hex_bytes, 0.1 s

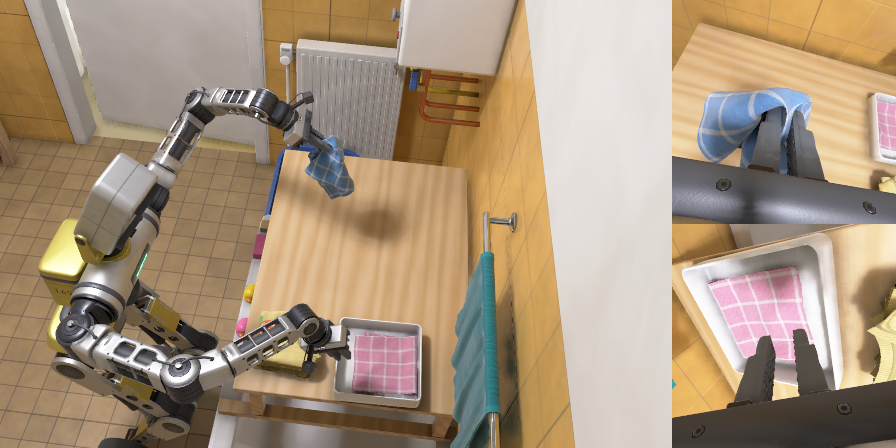R 78 1533 805, 47 88 5, -88 47 10, 18. L 25 1289 1298, 77 63 -5, -7 0 -100, 8. Base. Camera 2484, 3 78 62, 100 -4 0

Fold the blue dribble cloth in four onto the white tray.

800800800800800800D597F48BC78C7D0811835F39800800800
